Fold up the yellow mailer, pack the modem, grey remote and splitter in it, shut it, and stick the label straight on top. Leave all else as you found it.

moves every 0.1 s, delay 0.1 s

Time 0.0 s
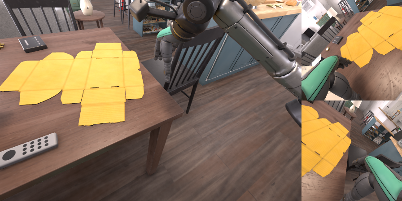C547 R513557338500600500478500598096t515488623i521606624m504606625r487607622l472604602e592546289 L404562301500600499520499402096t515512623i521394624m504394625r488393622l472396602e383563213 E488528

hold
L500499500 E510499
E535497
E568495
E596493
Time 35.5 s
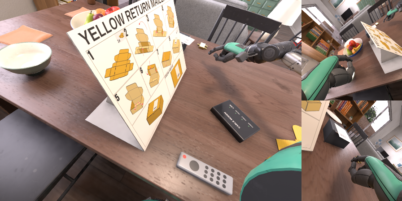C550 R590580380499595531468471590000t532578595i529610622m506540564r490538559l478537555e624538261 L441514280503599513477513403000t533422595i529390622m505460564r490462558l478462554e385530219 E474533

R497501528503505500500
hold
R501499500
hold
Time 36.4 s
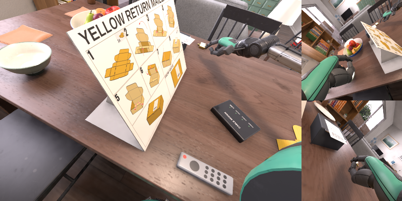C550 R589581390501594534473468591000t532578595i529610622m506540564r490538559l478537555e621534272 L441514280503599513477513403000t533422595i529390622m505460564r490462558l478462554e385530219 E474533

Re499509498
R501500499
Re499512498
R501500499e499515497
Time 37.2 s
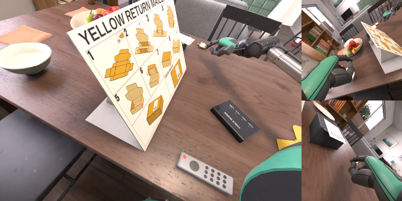C550 R589581390501594534474467591000t532578595i529610622m506540564r490538559l478537555e620544271 L441514280503599513477513403000t533422595i529390622m505460564r490462558l478462554e385530219 E474533

R501500500e492526500
Re494517500
hold
hold
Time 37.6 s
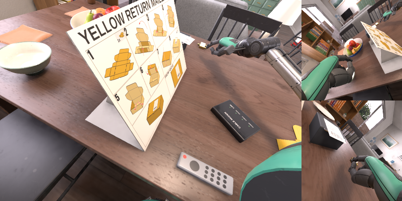C550 R589581390501594534474468591000t532578595i529610622m506540564r490538559l478537555e617554271 L441514280503599513477513403000t533422595i529390622m505460564r490462558l478462554e385530219 E474533

R501502515502504500500
R503505530504508501500e492491521
R506505535505509501500e486500524
R506505535505510501500e478514525
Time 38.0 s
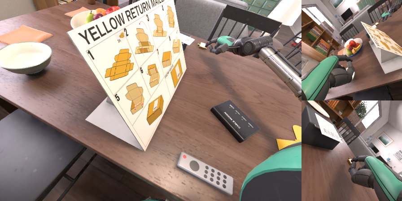C550 R589582396503593536479465591000t532578595i529610622m506540564r490538559l478537555e615551275 L441514280503599513477513403000t533422595i529390622m505460564r490462558l478462554e385530219 E474533

R505506535505510501500
R503507534505509501500
R501510525503506500500
R500512515502503500500
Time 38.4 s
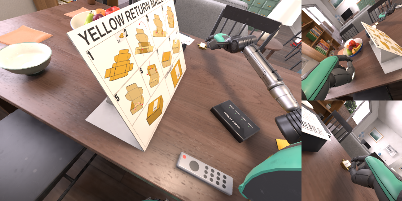C550 R591585413507591542493459591000t532578595i529610622m506540564r490538559l478537555e604558286 L441514280503599513477513403000t533422595i529390622m505460564r490462558l478462554e385530219 E474533

R501513508
R501512504501501500500
R500508502
R500503500
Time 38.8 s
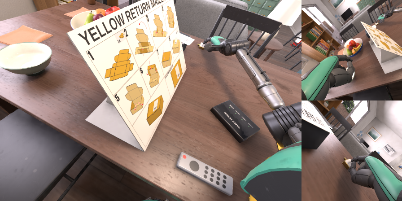C550 R591591416508590543495458590000t532578595i529610622m506540564r490538559l478537555e599561290 L441514280503599513477513403000t533422595i529390622m505460564r490462558l478462554e385530219 E474533

hold
hold
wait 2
R500501500
R500504500
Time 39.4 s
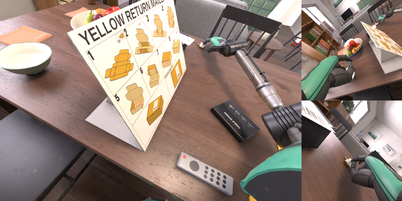C550 R592591416508590543495457590000t532578595i529610622m506540564r490538559l478537555e599561290 L441514280503599513477513403000t533422595i529390622m505460564r490462558l478462554e385530219 E474533

R500506500
R500507500
R500508499i500499500
R500509500
